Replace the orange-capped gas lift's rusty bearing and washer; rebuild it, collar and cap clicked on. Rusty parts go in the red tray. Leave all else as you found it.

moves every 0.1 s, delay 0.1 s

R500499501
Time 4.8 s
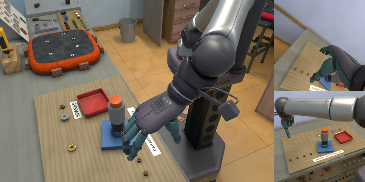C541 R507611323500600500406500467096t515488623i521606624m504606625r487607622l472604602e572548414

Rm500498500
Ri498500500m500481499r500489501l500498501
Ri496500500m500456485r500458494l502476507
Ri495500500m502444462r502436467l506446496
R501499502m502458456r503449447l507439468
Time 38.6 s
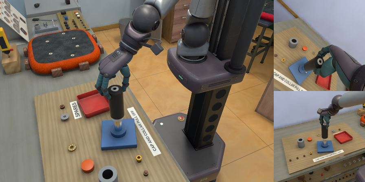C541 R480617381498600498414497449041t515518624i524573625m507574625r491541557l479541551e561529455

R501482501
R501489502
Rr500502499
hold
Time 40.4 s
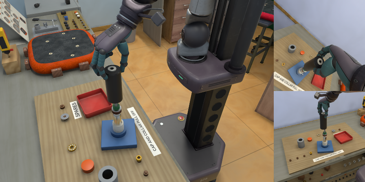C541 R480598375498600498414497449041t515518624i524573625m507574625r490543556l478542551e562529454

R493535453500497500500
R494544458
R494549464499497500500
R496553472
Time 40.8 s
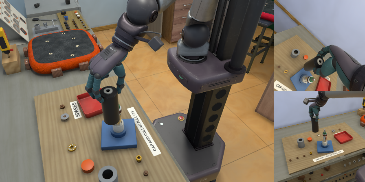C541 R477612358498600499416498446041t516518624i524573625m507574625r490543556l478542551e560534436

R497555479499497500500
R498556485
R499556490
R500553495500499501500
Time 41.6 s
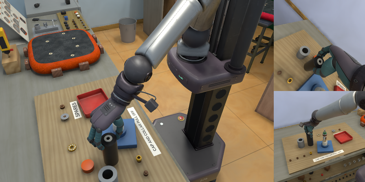C541 R476645351498600499417498444041t516518624i524573625m507574625r490543556l478542551e553545418

R500507502t500499500i500501500m500501500
Rt500497500i500503500m500503500
Rt500496500i500505500m500505500
Rt500490500i500512500m500512500r500498504l500499504
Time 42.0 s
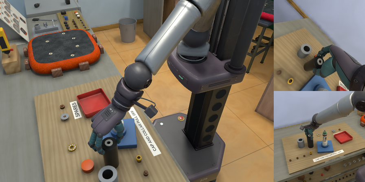C541 R476648351498600499417497444046t516515624i524576625m506576626r490543556l478542551e552545417

Rt499493500i500509500m500509500r500499503l500499503
Rt499496500r500498507l501498506
Rm500501500r500499504l500499503
Rt500501500
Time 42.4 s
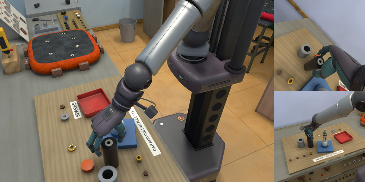C541 R476648351498600499417497444063t515507624i524585625m506586626r490541561l479540555e552545417

Rr500500502l500500502
Rr500500502
Rr500500502
R501498501r500500502l501500502
Rr500500502
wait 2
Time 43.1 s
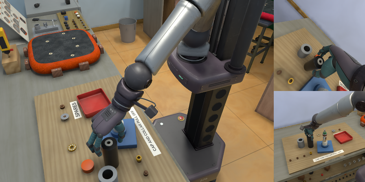C541 R476648351498600499417497444062t515508624i524585625m506586626r490541566l479539559e552545417

R500491501
R500481502
R501466505
R502457511500501500500t500505500i499495500m500495500
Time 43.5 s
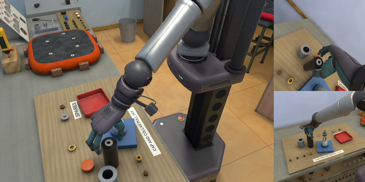C541 R476643351498600499417497444062t515508624i524585625m506586626r490541566l479539560e553544420

R504454526500502500500
R507457541500503500500t500505500i500495500m500495500
R508462554500504500500t500504500i500495500m500495500
R509466559500504500500t500499500i501500500m500499500
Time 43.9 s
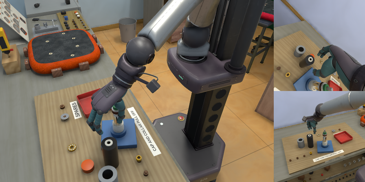C541 R478627364497600498415497447049t515514624i524578625m506579626r490541566l479539560e558536433

R508472555500504499500t500506500i500497500m500497499r500500499l500500499
R507478548t500503500m500498500r500499500l500499500e511486545
R505491534t500507499i499495499m500495499r500500499l500500499e507492529
R503502521t500501500i500499500m500499500r500500501l500500501e504496514
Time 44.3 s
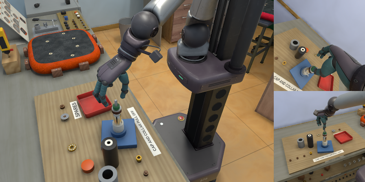C541 R480621378498600498414497449043t515518624i524576625m506576625r490540566l479539559e562530449

R501506510t500499500
hold
Ri500501500
R501500502
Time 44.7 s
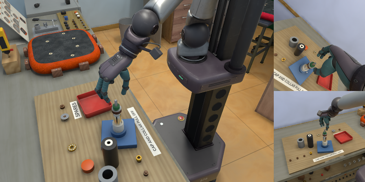C541 R480623381498600499414498449044t515517624i524577625m506576625r490540566l479539560e562530449

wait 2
R500507501
R500515501
R500526501
R500532501
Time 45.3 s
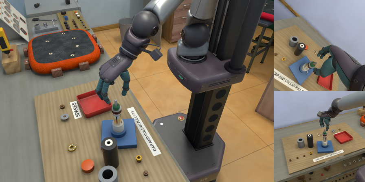C541 R480626381498600499414498449044t515517624i524577625m506576625r490540566l479539560e562530447

R501531501
R501525501t500505500i500495500m500495500
R501515501
Ri500495500m500495500
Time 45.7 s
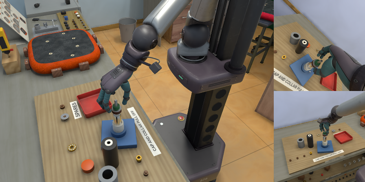C541 R480635381498600499414498449040t515519624i524575625m506574625r490540566l479539560e560532441

R500502502t500504500i500495500m500495500
Ri500495500m500495500
Rt500504500i500495500m500495500
Rt500504500i500495500m500495500
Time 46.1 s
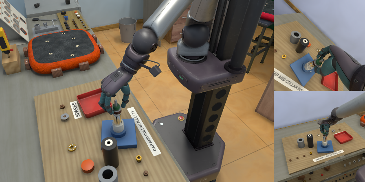C541 R480637381498600499414498449030t516523624i524568625m506568625r490540566l479539560e560532441

Rt499499500i500495500m500501500
Rt500503499i500499499m500498499r500500499l500500499
Rt500508498i499498499m500496498r500500498l500500498
Rt501509498i499498499r500500497l501500497
